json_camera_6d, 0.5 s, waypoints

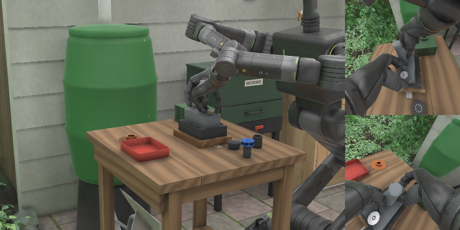R 80 -40 1698, -21 98 -2, -81 -16 57, 29, tips 15 25 125, 24 68 125, 6 69 125, -10 40 66, -21 39 60. L 127 -18 1616, 19 84 51, 81 16 -57, 29, tips 15 -25 124, 24 -69 125, 6 -68 125, -10 -40 66, -22 -39 59. Base. Camera 519, 1 -97 -26
{"right": {"position": [0.080, -0.040, 1.698], "rotation": [-0.552, -0.134, -0.823, -0.807, -0.161, 0.568], "gripper": 0.029, "thumb": [0.015, 0.025, 0.125], "index": [0.024, 0.068, 0.125], "middle": [0.006, 0.069, 0.125], "ring": [-0.010, 0.040, 0.066], "little": [-0.021, 0.039, 0.060]}, "left": {"position": [0.127, -0.018, 1.616], "rotation": [0.558, -0.522, 0.645, 0.807, 0.159, -0.569], "gripper": 0.029, "thumb": [0.015, -0.025, 0.124], "index": [0.024, -0.069, 0.125], "middle": [0.006, -0.068, 0.125], "ring": [-0.010, -0.040, 0.066], "little": [-0.022, -0.039, 0.059]}, "base": [0.000, 0.000, 0.000]}

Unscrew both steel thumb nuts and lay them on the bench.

{"right": {"position": [0.080, -0.040, 1.698], "rotation": [-0.524, -0.131, -0.842, -0.828, -0.152, 0.539], "gripper": 0.019, "thumb": [0.015, 0.028, 0.124], "index": [0.024, 0.061, 0.125], "middle": [0.006, 0.064, 0.125], "ring": [-0.010, 0.040, 0.066], "little": [-0.022, 0.039, 0.059]}, "left": {"position": [0.127, -0.019, 1.615], "rotation": [0.531, -0.529, 0.662, 0.827, 0.152, -0.542], "gripper": 0.016, "thumb": [0.015, -0.029, 0.124], "index": [0.024, -0.061, 0.125], "middle": [0.006, -0.061, 0.125], "ring": [-0.010, -0.040, 0.066], "little": [-0.021, -0.039, 0.058]}, "base": [0.000, 0.000, 0.000]}
